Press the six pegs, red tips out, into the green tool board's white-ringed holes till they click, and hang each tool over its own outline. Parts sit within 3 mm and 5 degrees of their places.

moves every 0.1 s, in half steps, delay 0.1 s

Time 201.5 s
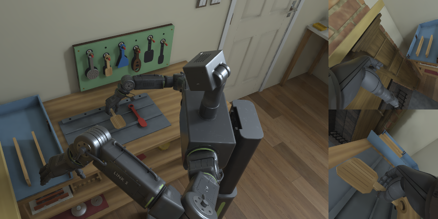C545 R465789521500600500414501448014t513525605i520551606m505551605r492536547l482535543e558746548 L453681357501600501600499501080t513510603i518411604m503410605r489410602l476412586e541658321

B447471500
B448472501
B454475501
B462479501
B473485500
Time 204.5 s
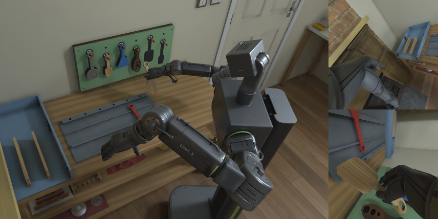C545 R511772589459561567415499448014t513525605i520551606m505551605r492536547l482535543e622742565 L489680376500600500600500501080t513510603i518411604m503410605r489410602l476412586e575658340

R543458646572502542500
R540462639568502540500
R527472613552502532500
R513482584537502520500
R503490549521502512500t502513496m500496499r499501499
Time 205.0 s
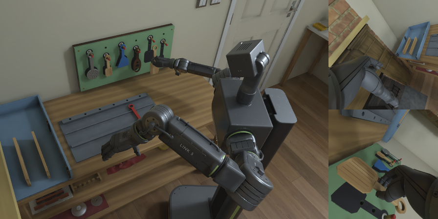C545 R518762618448510585414500448014t513525605i520551606m505551605r492536547l482535543e626745561 L489680377500600500600500501080t513510603i518411604m503410605r489410602l476412586e575658340

R500494527
hold
R501496504
hold
R503498500
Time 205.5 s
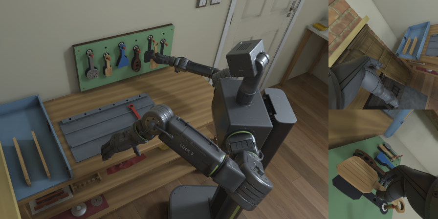C545 R518761625449499586414500449013t513526604i520551606m506552606r491536547l482535543e623746562 L489680377500600500600500501080t513510603i518411604m503410605r489410602l476412586e575658340

hold
Rm499495497
hold
hold
hold
hold
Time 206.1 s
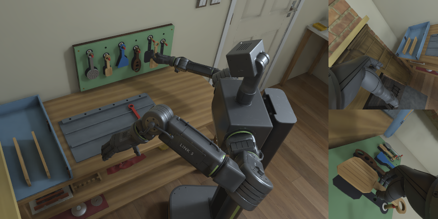C545 R518761626449500586414500449013t513526604i520551606m505552605r491536547l482535543e623746562 L489680377500600500600500501080t513510603i518411604m503410605r489410602l476412586e575658340

hold
R502498496
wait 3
R493492507498498497500
R484488519495498493500
R476488532
